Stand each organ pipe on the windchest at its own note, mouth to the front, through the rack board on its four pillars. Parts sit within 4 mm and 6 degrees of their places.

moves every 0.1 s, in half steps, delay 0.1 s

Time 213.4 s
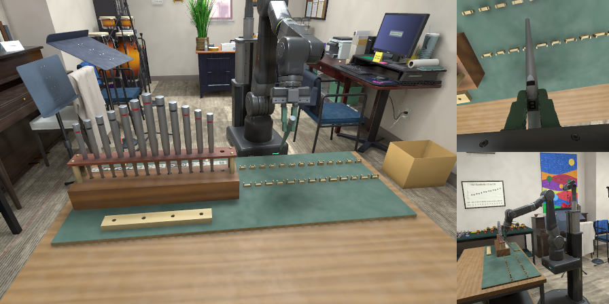C529 R545582434501594467600500501014e542494540

R414440487462504501500
R414440487462504501500
R414444487462506501500
R414450487464506502500
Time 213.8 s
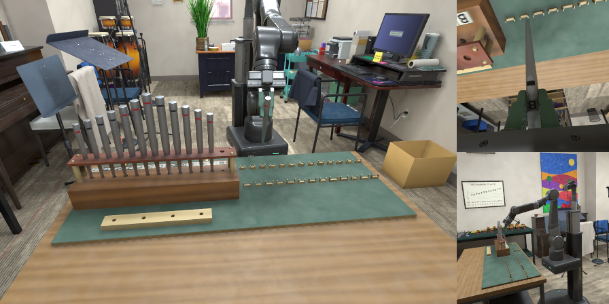C529 R527569431500582442600499499014e539493552

R420464490468504502500
R428480491472502501500
R435496492480502502500
R439506494490502501500
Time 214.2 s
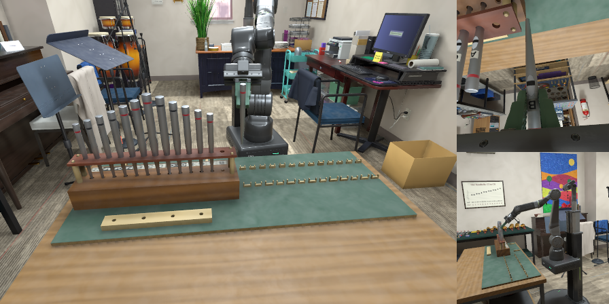C529 R509561428498565424600499496014e539493556

R447510495496502500500
R459508495
R480504498
hold
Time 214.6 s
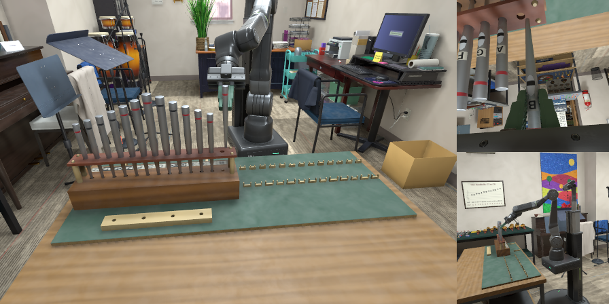C529 R498563427496561421600500495014e538493552

R502498502
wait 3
R502500502
R504500501
hold
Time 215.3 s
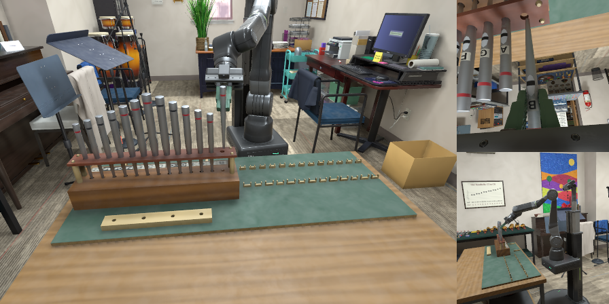C529 R497564427496562421600500495014e538493551

hold
hold
R494510501
R490522499500502500500
R494536499
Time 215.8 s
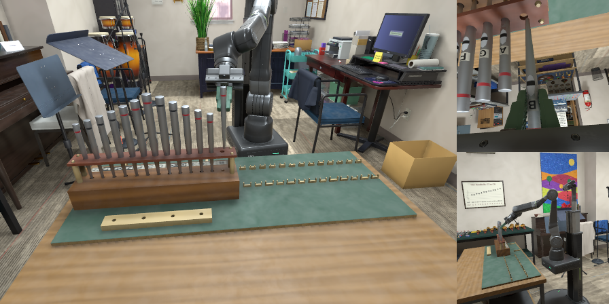C529 R497564427496562421600500495014e538493551

R498546500
R500550500
R500550500
R500544502
